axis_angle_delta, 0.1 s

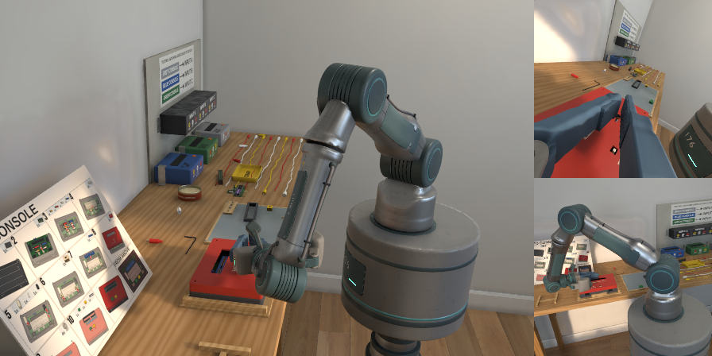R 467 115 103, 5 -98 -18, -100 -5 3, 5. Base. Camera 680 1176 660, -21 -91 -35, -98 21 4

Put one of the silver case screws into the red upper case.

position: 0.4 5.2 0.2; rotation: 0.00 0.01 1.00 8.8; gripper: 0.7
base: 0.0 0.0 0.0
